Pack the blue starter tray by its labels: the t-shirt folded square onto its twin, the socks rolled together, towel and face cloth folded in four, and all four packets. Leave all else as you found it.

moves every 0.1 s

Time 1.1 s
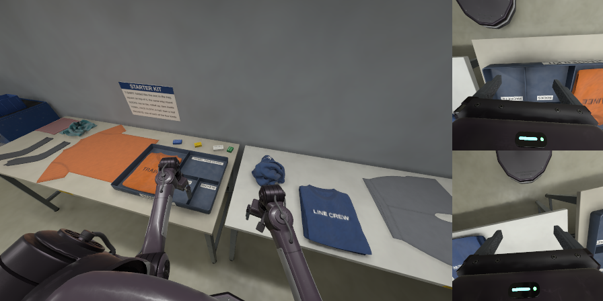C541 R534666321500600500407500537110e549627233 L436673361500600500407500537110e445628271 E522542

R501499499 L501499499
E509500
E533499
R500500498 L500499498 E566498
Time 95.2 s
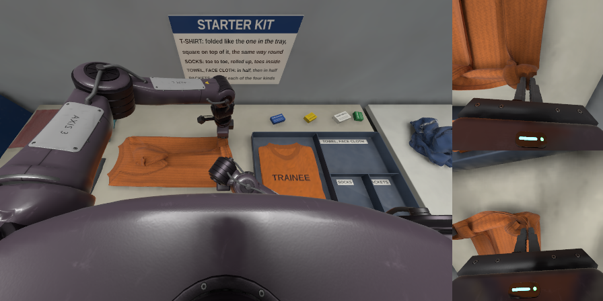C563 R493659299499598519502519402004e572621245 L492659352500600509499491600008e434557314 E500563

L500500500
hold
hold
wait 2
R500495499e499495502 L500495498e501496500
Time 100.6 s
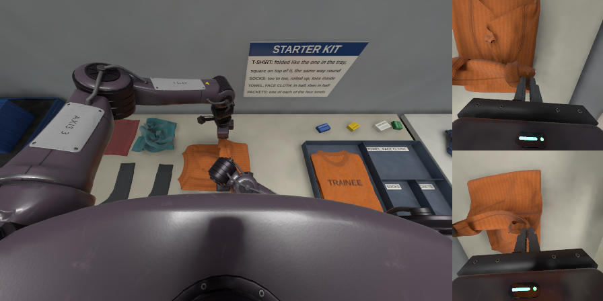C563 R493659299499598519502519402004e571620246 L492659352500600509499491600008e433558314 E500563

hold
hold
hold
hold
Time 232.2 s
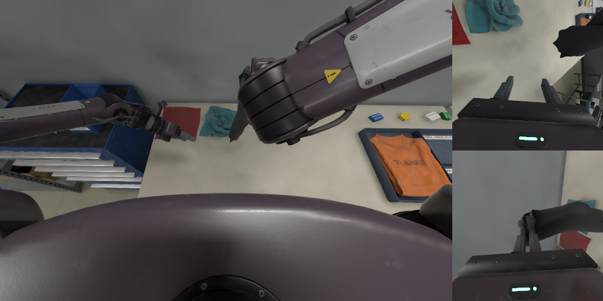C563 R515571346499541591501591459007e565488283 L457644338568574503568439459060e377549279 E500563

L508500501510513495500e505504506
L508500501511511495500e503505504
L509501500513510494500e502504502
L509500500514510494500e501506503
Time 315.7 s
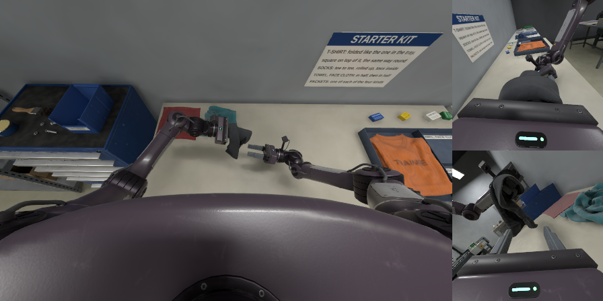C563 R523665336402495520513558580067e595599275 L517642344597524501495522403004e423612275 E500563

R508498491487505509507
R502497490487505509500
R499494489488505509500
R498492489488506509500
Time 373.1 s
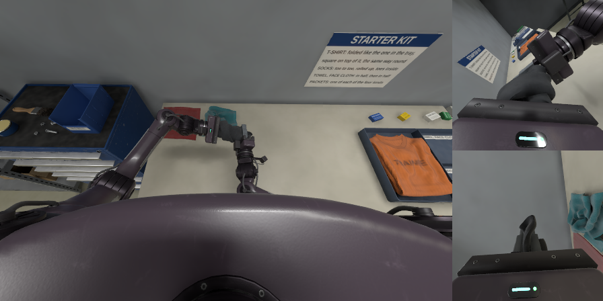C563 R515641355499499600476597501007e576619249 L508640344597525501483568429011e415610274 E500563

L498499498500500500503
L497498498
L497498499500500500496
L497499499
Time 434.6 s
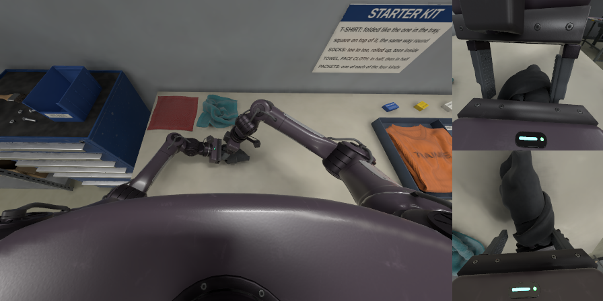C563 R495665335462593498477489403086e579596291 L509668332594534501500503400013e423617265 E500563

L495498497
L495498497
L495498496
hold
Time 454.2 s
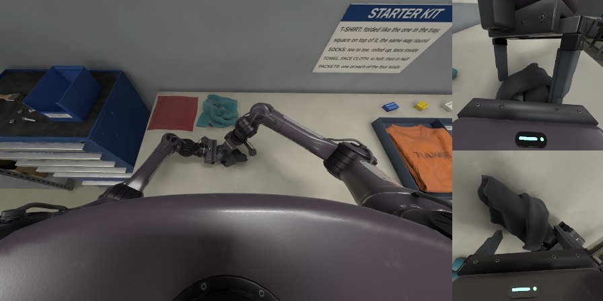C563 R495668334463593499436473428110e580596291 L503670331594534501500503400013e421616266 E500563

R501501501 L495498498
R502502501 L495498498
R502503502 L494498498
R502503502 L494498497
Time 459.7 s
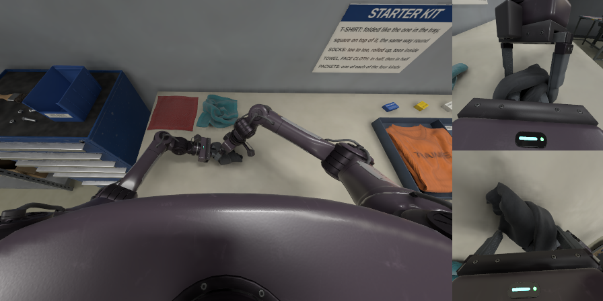C563 R493669334461592498437472427110e579597291 L496668333594534502501503400024e417615265 E500563

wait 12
L498497495
L497497495500501500494
L496497494
L495496494499500500493
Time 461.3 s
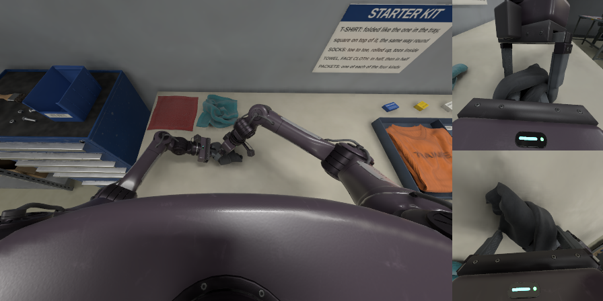C563 R493669334461592498437472427110e579597291 L495668333594534501500503400023e417615265 E500563

L494496494
L494496496
L494496496
L494496496
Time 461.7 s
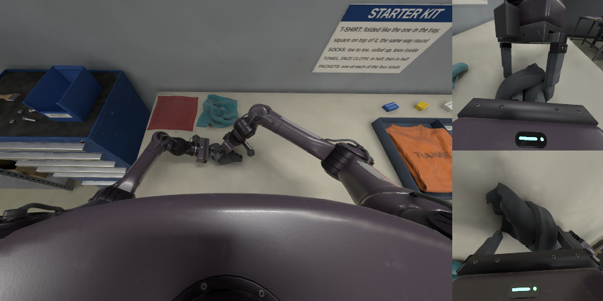C563 R493669334461592498437472428110e579597291 L494667332594534502501502400015e416615264 E500563

L493496496500501500503
L493496496
L493496496
L494496496
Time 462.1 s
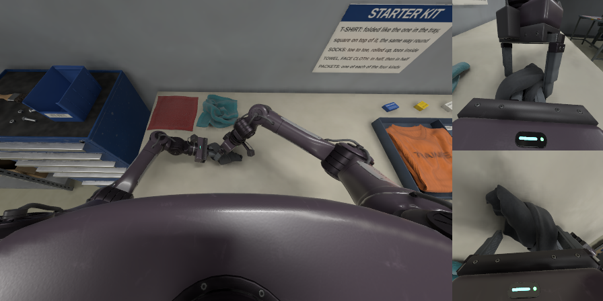C563 R493669334461592498437472428110e579597291 L492667332594534502501503400016e414614264 E500563

L494496496
hold
L497497495
hold
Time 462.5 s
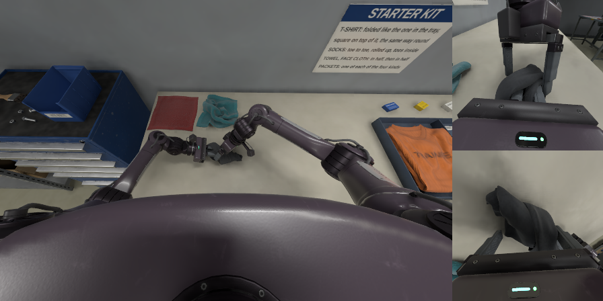C563 R493669334461592498437472428110e579597291 L491666332594534502501503400016e414614263 E500563

hold
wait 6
R506504503 L496498496
R506505503 L495498496
R506506503 L494499496
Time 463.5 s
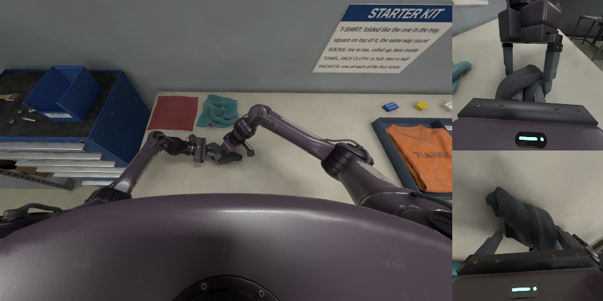C563 R493670334461592498437472427110e579597291 L490666332594534502501503400016e414614263 E500563

R505506503 L494500496
R504506502 L494500496
R504506502 L493500496
R504507502 L493500496
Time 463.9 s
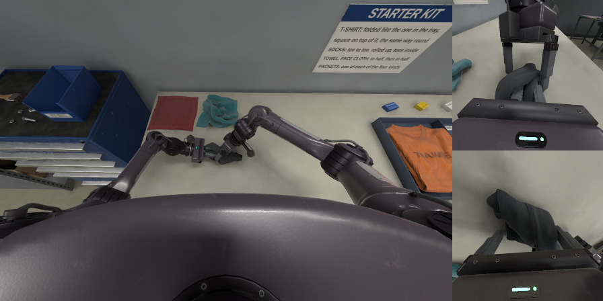C563 R494671335462592498437472428110e578597291 L488667332594535502501503400016e413614263 E500563

R504507502 L494500497
R504506501 L494499497
R503506501 L494499497500500499497
R503505501 L495500497
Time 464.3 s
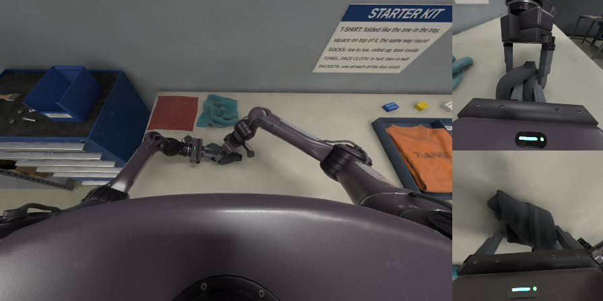C563 R494673335462592498437473428110e578598291 L486668332594534502501503400016e412613263 E500563

R504504501 L496500497
R504503501 L497499497499501500508
hold
L499498497500501500500
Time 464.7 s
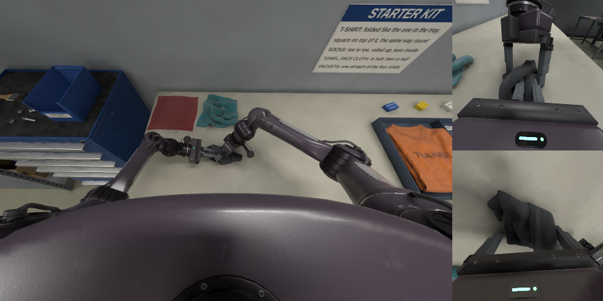C563 R494674335462593499436473428110e578598291 L485668331594534502501503400013e412613264 E500563

hold
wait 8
L498497498
L497497498
L495496497
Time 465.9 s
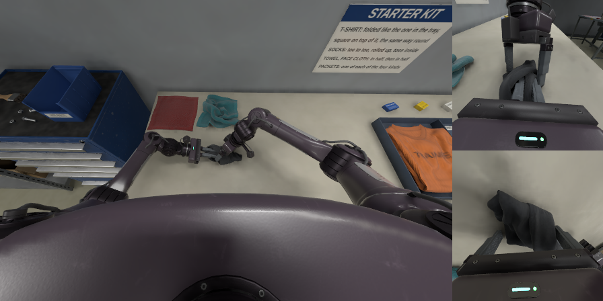C563 R494674335462593499436473428110e578598291 L484668331594534502501503400014e411613264 E500563

L494496497
L493496498
L493497500500500500505
R501501500 L494499499
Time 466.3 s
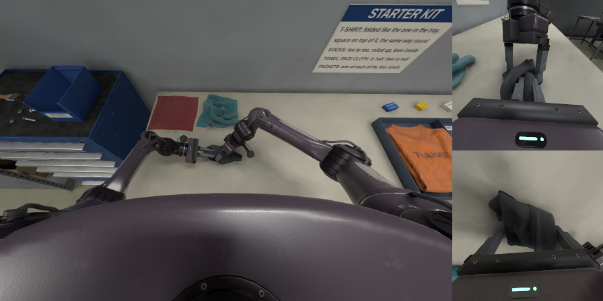C563 R494674336463593499436474428109e578598291 L481667331594534501501503400015e410613263 E500563

L495500499e494495505
R501501502 L495501499e493494506
R500501503 L494501500e494494506
R500500504 L495501499
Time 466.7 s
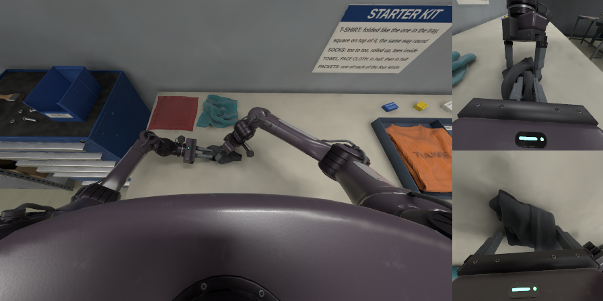C563 R494675337463593499435474428109e577598292 L479668331594534501500503400020e407611265 E500563

R500500505 L494502500500500500503
R499500504 L494501499
L494501499
R499500501 L494501499
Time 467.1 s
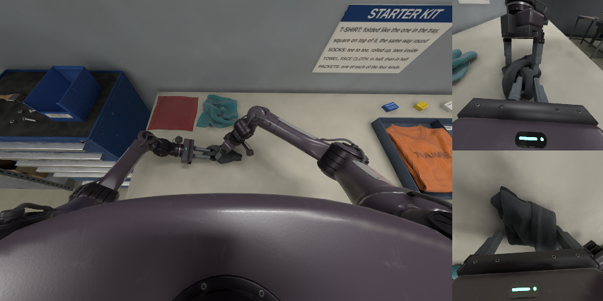C563 R494675338464593499435474429109e576598292 L476669331594534501501502400023e406610265 E500563

R499500501 L495500499
R499500501 L495500499
R499500501 L495501499
L496501499e495495505
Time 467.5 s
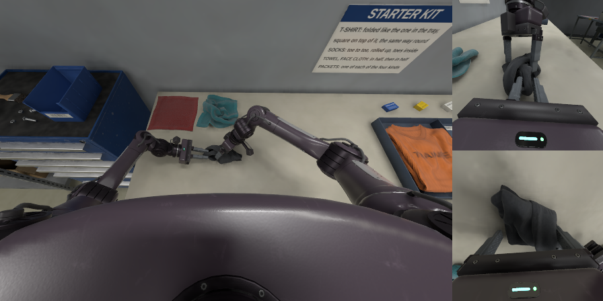C563 R494675339464593499435474429109e576597292 L473669331594534501500502400023e405609266 E500563

L497500499e494495505
R499500500 Le497497504
L500499499
hold
hold
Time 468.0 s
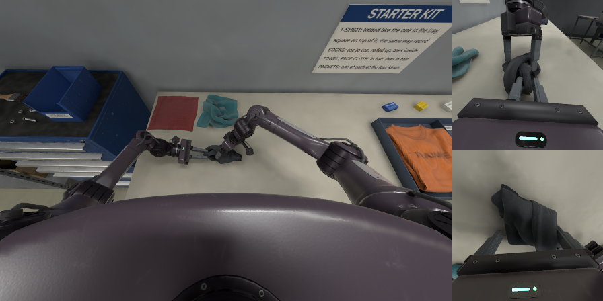C563 R494675339464593499435474429109e576597292 L473669331594534501500502400023e403608266 E500563

hold
hold
L501500499
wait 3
R498500498500499501497 L500501500
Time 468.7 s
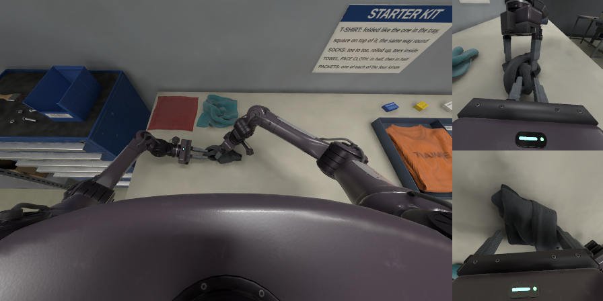C563 R494675339464593500435474429109e576597292 L473670331594534501500503400023e403608266 E500563

R497500497500499501489 L499502500500500500492
R496500494 L499503500
R496500492500499501480 L499503500500500500490
R497500491 L499502499
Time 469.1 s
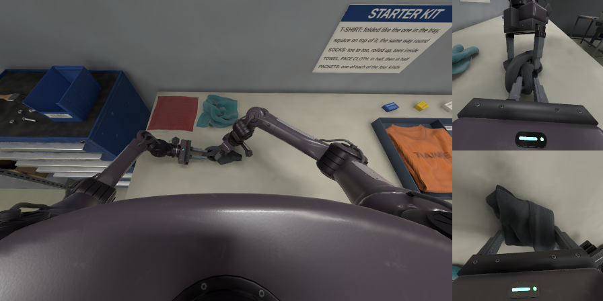C563 R493675336463593499436474428095e576598291 L472671331594534501501502400016e404608267 E500563

R498500492500500501490 L501501498
R498499494500500500496 L501501498500500500494
R499499496 L501500499500500500494
hold
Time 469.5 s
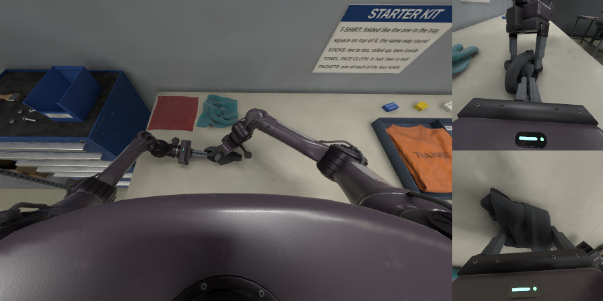C563 R492675335463593499436474428088e576599291 L472672331594534501500502400005e405608268 E500563

R500500498
hold
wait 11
L502499499
L504499499
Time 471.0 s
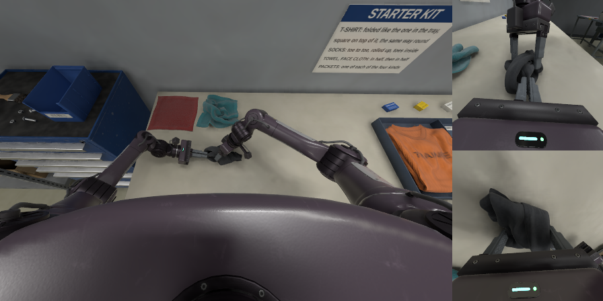C563 R492675334463593499436474428086e576599291 L472672331594534501500502400005e405608268 E500563

L507499500
L508499501
L508499501
L508499500
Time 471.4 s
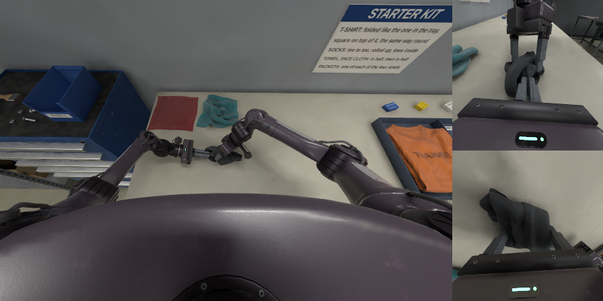C563 R492675334463593499436474428086e576599291 L475672332594534501500502400005e406608268 E500563

L509499500
L509499500
L509499500
L508499500
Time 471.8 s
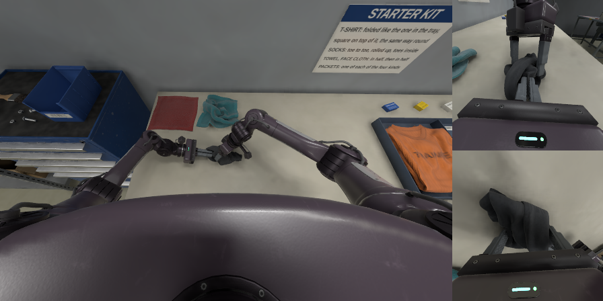C563 R492675334463593499436474428086e576599291 L479672333594534501500502400005e408609269 E500563

L508499499
L509499499
L509499500
L509500499
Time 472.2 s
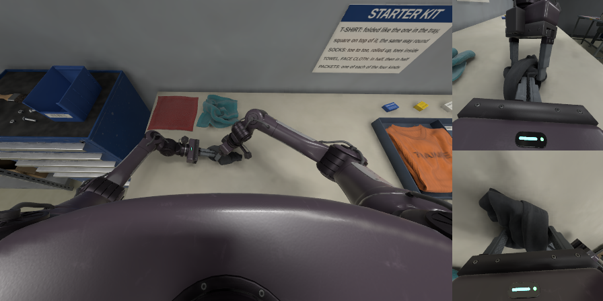C563 R492675334463593499436474428086e576599291 L482672333594534501500502400005e409610269 E500563

L507500499
L505499499
hold
hold
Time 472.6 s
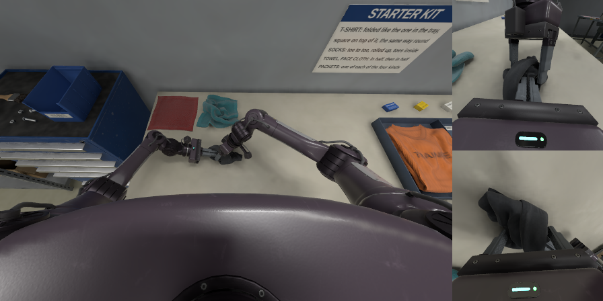C563 R492675334463593499436474428086e576599291 L484672333594534501500502400005e410610269 E500563

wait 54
L502500499
L504500499
L506499499
L508499499
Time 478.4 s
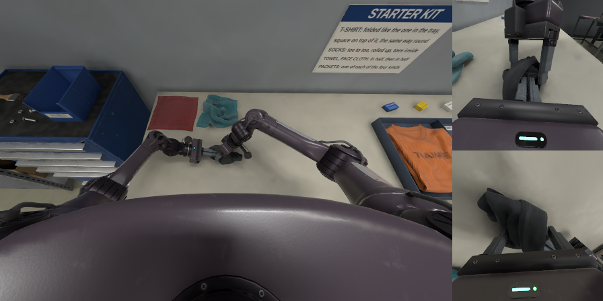C563 R492675334463593499436474428086e576599291 L485672333594534501500502400005e411610269 E500563

L509499499
L508500499
L507500499
L507500500
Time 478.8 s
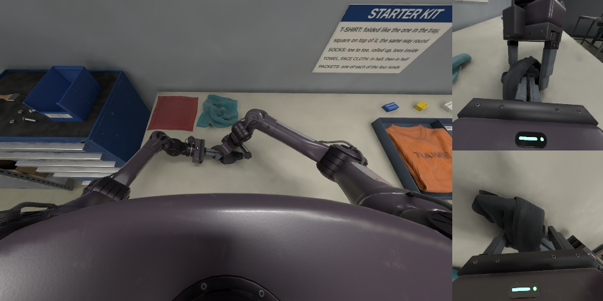C563 R492675334463593499436474428086e576599291 L488672333594534501500502400005e412611269 E500563

L508499500
L508499499
L507499499
L505499499
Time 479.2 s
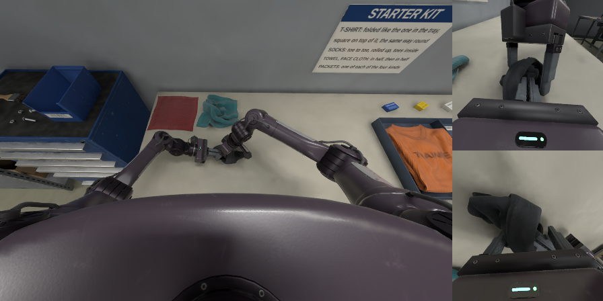C563 R492675334463593499436474428086e576599291 L492672334594534501500502400005e414612269 E500563

hold
hold
hold
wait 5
R503493499500500500507
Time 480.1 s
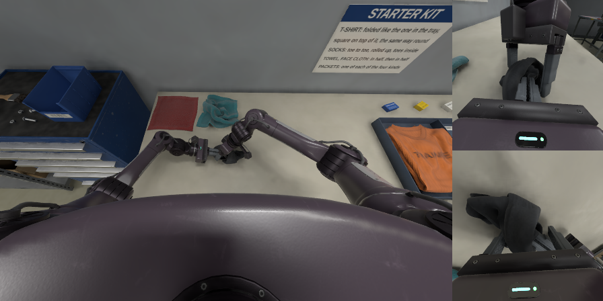C563 R492675334463593499436474428086e576599291 L492672334594534501500502400005e414612269 E500563

R506486499500500500510
R509478499501498500500
R511473499502495500500
R512469499503491499500e510484510
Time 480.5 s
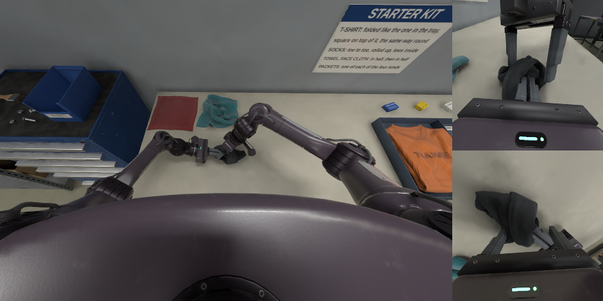C563 R494668334463593499437475426091e580596291 L492672334594534501500502400005e414612269 E500563

R512469500504489498483e511476515
R512472500504487498500e511472516
R512475499504486498476e509473514 L500500499
R512477498504486497500e508475511
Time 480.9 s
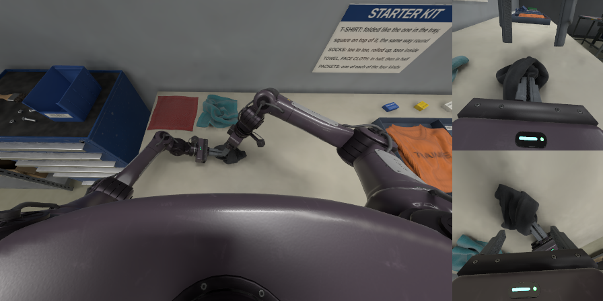C563 R500654335466594499453482414096e586585297 L492672334594534501500502400005e414612269 E500563

R512480498504486497470e508475510
R512482498504486498500e508475509
R513482498505486498486e508475507
R512483498505485498500e508476505
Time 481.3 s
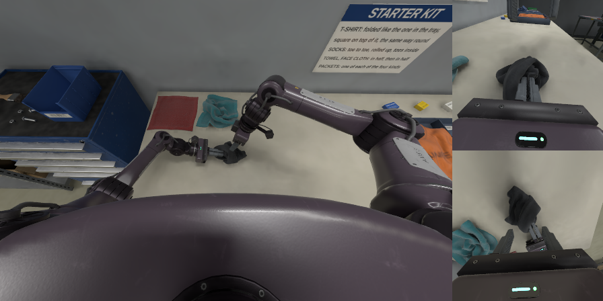C563 R505646334470595499472490405059e590574300 L492672334594534501500502400005e414612269 E500563

R512486498504485497494e506477505
R513488498504486497500e507478503
R513489498505486498497e506479502
R510493498504488498500e504486501
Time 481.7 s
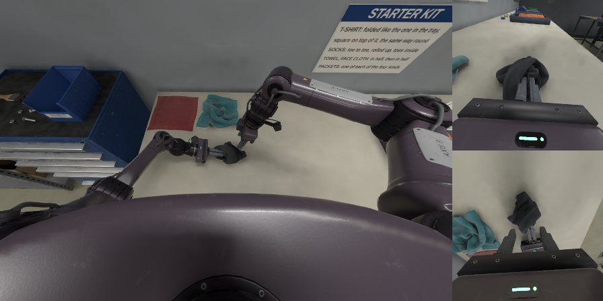C563 R511640334474597499494497400050e594564301 L492673334594534501500502400005e414612269 E500563

R507496498502492499500
R504498498501496499500
hold
hold
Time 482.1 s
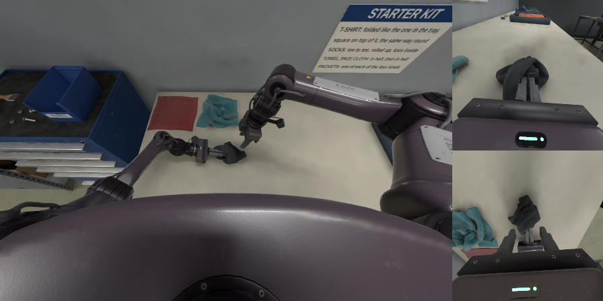C563 R513640334476597499501500400050e594563301 L492673334594534501500502400005e414612270 E500563

R501499499 L498495498500500502500
R502499499500500501500 L496490498501500503500
R503498498 L494487498502501505500
R504498498500500501500 L495486498505502505500
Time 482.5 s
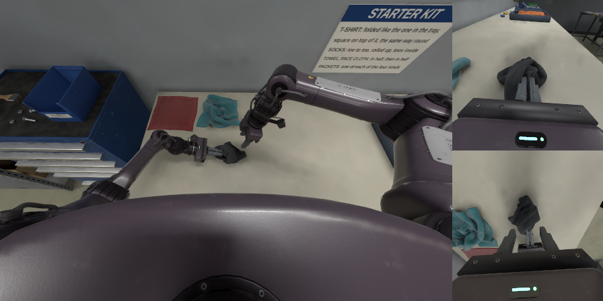C563 R514639334475597499501500400050e596563300 L491669333592538501500504400005e411612267 E500563

R504499499 L495488498510505505500
R503500499 L496490499514507504500
R502499499500500501500 L497491500515508503500
R502499499 L498492499515509503500
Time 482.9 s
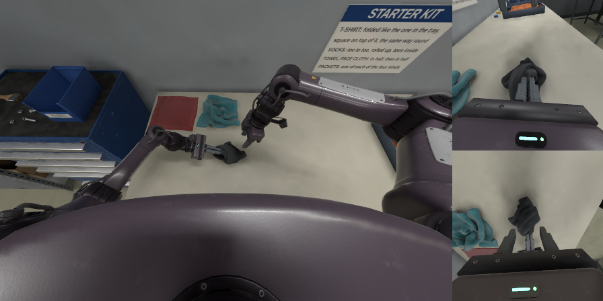C563 R515639334474596499501500400050e597563299 L489665333590544500490522403005e407610266 E500563

R503499499 L497493499516508503500
L498493498516508503500
R501499499 L498494498516508503500
R501499499500500501500 L497493499516508503500
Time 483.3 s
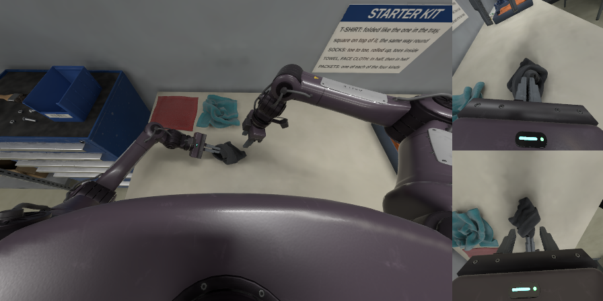C563 R516639334473596499501500400050e598563299 L488662333588548500477543413005e404608265 E500563

R502499499 L497492499515509504500
R502499498 L497492499515509504500
R502499499 L498492499515510503500
R502499499 L497492499515510503500
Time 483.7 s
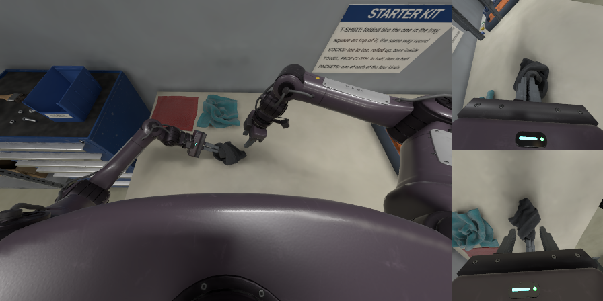C563 R516639334472596499501499400050e599563298 L486659333585553500462560429005e400606266 E500563

R502498499500500501500 L497492499515510503500
R502498499 L497493498514510503500
R502499498 L497492499514509503500
R502499499 L498491499515510503500
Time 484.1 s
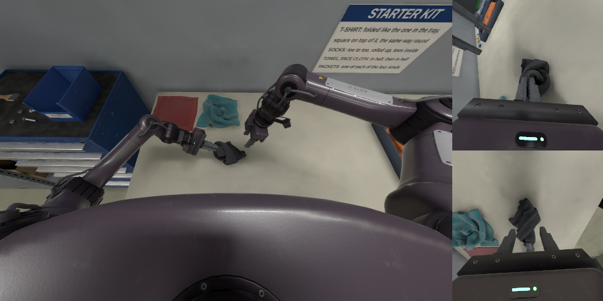C563 R517638334472596499501499400050e600562297 L485657333582557499452570448005e397603267 E500563

R502499499501500501500 L497492499515510504500
R502499499 L497492499515510504500
R502499499 L498493498514511503500
L497493499513511503500
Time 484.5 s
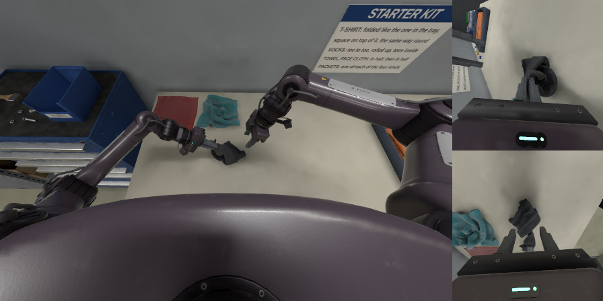C563 R518638334471596500502500400050e601562296 L484653333579562500440577476005e395601268 E500563

R502499499 L497492499513511503500
R502499499500500501500 L497493499512511503500
L498495499508507502500
hold
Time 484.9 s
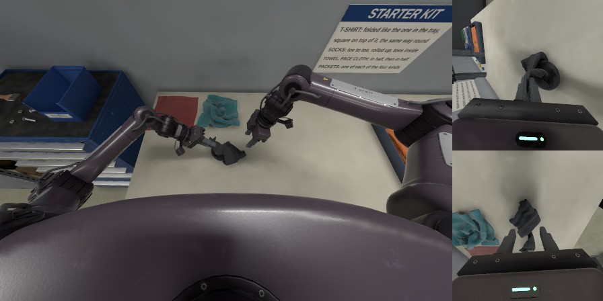C563 R519638334470595499501500400050e602562296 L483650333576565500435576498005e393598269 E500563

hold
hold
R501499499 L499496499506505501500
R502499499 L498493499512510503500
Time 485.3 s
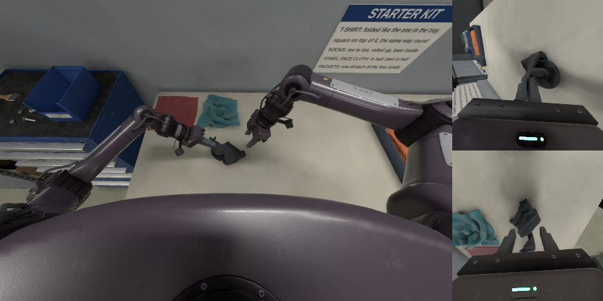C563 R519638334470595499501500400050e602562295 L482649333575566500434575506005e393598270 E500563

R502499499 L497492499513511504500
R502499499500500501500 L497492498513511504500
R502498499 L497492498513512503500e495491507
R502498498 L498492499513513503500
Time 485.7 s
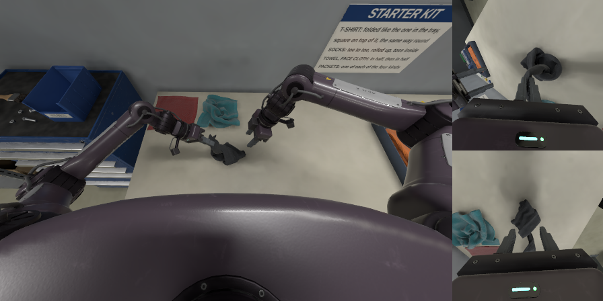C563 R520638334469595499501500400050e602562295 L481646333572570500434568533005e390594271 E500563

R502499499 L497492499513513503500
R502499499500500501500 L497492499512513503500
R502499499 L497492499512513503500
R502499498 L498492499512513504500
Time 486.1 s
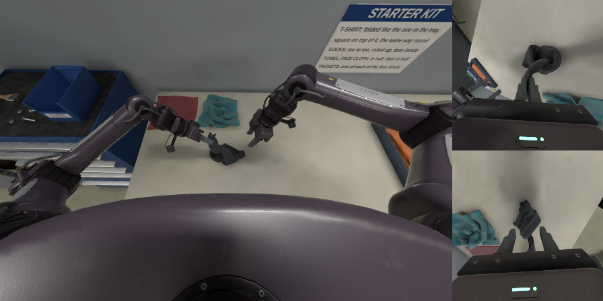C563 R520637334468595499501500400050e603562294 L480643333569573500439558554005e389591273 E500563

R502499498 L497492499512513504500
R502499499 L497492499512513503500
R502499499500500501500 L497492499512513503500
R502499499 L497492499512513503500
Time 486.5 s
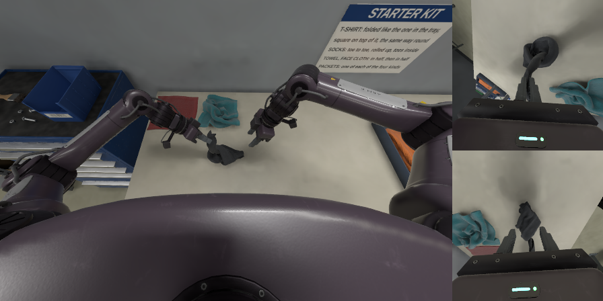C563 R521637334468595499501500400050e604562293 L478640333564577500451541577005e388588275 E500563

R502499499 L497492499511513503500
R502499499 L497492498510514504500
R502499499 L497493498510514504500
R502499499500500501500 L498492499511514503500
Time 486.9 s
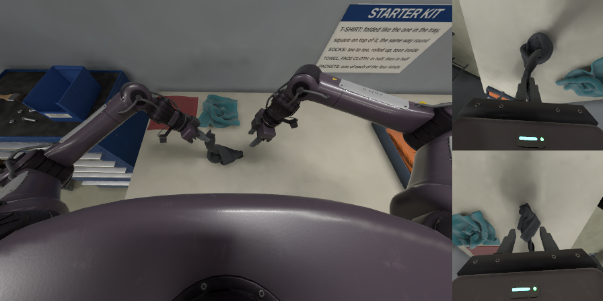C563 R522637334467594499501500400050e605562293 L477636333560580500467525591005e387585278 E500563

R502499499 L497492499511515503500e498488508
R502499498 L497492499510515503500e497483510
L497492499510514503500e497483509
R501499499500500501500 L498493498510513503500e497484508
